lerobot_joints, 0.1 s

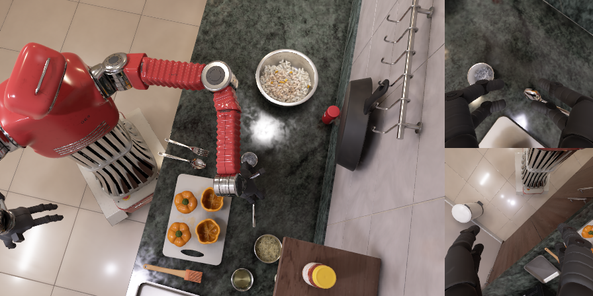R joints 138 46 -90 107 129 -109 -21, 380 -200 290, 0 0 -100, 0 100 0, 126, tips 18 -74 147, 18 74 147, -18 74 147, -18 -74 147. L joints 119 49 -116 86 -98 95 27, 587 441 68, 5 43 -90, 99 -11 0, 52, tips 18 38 139, 18 -30 131, -18 -28 131, -18 28 131. Torso joints 366. Camera 727 225 1412, -22 14 -97, 53 85 0
{"right_j1.pos": 137.9, "right_j2.pos": 45.5, "right_j3.pos": -89.5, "right_j4.pos": 107.4, "right_j5.pos": 128.7, "right_j6.pos": -108.8, "right_j7.pos": -21.5, "right_grip.pos": 100, "right_thumb_x.pos": 18.4, "right_thumb_y.pos": -73.8, "right_thumb_z.pos": 146.7, "right_index_x.pos": 18.4, "right_index_y.pos": 73.7, "right_index_z.pos": 146.7, "right_middle_x.pos": -18.4, "right_middle_y.pos": 73.7, "right_middle_z.pos": 146.7, "right_ring_x.pos": -18.4, "right_ring_y.pos": -73.7, "right_ring_z.pos": 146.7, "left_j1.pos": 118.8, "left_j2.pos": 48.7, "left_j3.pos": -115.6, "left_j4.pos": 85.7, "left_j5.pos": -97.6, "left_j6.pos": 95.2, "left_j7.pos": 26.7, "left_grip.pos": 41, "left_thumb_x.pos": 18.4, "left_thumb_y.pos": 37.9, "left_thumb_z.pos": 139.3, "left_index_x.pos": 18.4, "left_index_y.pos": -29.6, "left_index_z.pos": 131.2, "left_middle_x.pos": -18.4, "left_middle_y.pos": -28.1, "left_middle_z.pos": 131.0, "left_ring_x.pos": -18.4, "left_ring_y.pos": 28.0, "left_ring_z.pos": 131.0, "t1.pos": 366.4}

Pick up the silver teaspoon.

{"right_j1.pos": 137.8, "right_j2.pos": 45.6, "right_j3.pos": -89.5, "right_j4.pos": 107.3, "right_j5.pos": 128.7, "right_j6.pos": -108.8, "right_j7.pos": -21.5, "right_grip.pos": 100, "right_thumb_x.pos": 18.4, "right_thumb_y.pos": -73.8, "right_thumb_z.pos": 146.7, "right_index_x.pos": 18.4, "right_index_y.pos": 73.6, "right_index_z.pos": 146.7, "right_middle_x.pos": -18.4, "right_middle_y.pos": 73.6, "right_middle_z.pos": 146.7, "right_ring_x.pos": -18.4, "right_ring_y.pos": -73.6, "right_ring_z.pos": 146.7, "left_j1.pos": 115.2, "left_j2.pos": 42.7, "left_j3.pos": -113.3, "left_j4.pos": 73.0, "left_j5.pos": -91.9, "left_j6.pos": 97.5, "left_j7.pos": 34.5, "left_grip.pos": 27, "left_thumb_x.pos": 18.4, "left_thumb_y.pos": 28.3, "left_thumb_z.pos": 131.2, "left_index_x.pos": 18.4, "left_index_y.pos": -20.9, "left_index_z.pos": 130.8, "left_middle_x.pos": -18.4, "left_middle_y.pos": -21.0, "left_middle_z.pos": 131.0, "left_ring_x.pos": -18.4, "left_ring_y.pos": 20.9, "left_ring_z.pos": 131.0, "t1.pos": 366.4}
